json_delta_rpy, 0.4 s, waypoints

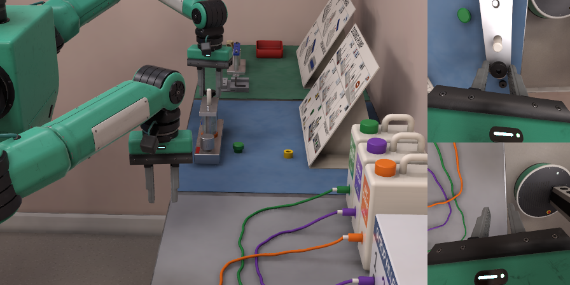R 449 -317 156, 0 1 -100, -100 -9 0, 31. L 508 308 137, 0 -1 -100, -97 23 -1, 34. Base. Camera 589 -1461 760, -4 92 -40, 100 4 0

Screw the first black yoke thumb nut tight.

{"right": {"position": {"x": 0.3, "y": 0.8, "z": 0.3}, "rotation": {"roll": 0.2, "pitch": -0.1, "yaw": 0.0}}, "left": {"position": {"x": 0.9, "y": -0.4, "z": 0.2}, "rotation": {"roll": -0.1, "pitch": 0.4, "yaw": 37.9}, "grip": 0.14}, "base": {"forward": 0.6, "left": 0.1, "turn_left": 0.0}}
